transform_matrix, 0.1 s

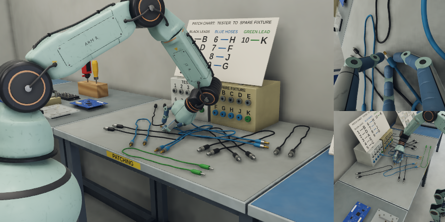R 520 69 17, -2 79 -61, 1 -61 -79, 21, tips 0 -19 147, 16 8 146, -16 7 146. Base. Camera -370 -846 415, 67 69 -26, 71 -70 -4
matrix: 1.000 0.015 -0.017 0.520 0.022 -0.612 0.790 0.069 0.002 -0.790 -0.613 0.017; gripper: 0.021; thumb: 0.000 -0.019 0.147; index: 0.016 0.008 0.146; middle: -0.016 0.007 0.146
base: 0.000 0.000 0.000

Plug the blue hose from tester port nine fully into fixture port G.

matrix: 1.000 0.015 -0.016 0.519 0.022 -0.614 0.789 0.069 0.002 -0.789 -0.614 0.014; gripper: 0.024; index: 0.017 0.010 0.146; middle: -0.017 0.011 0.147
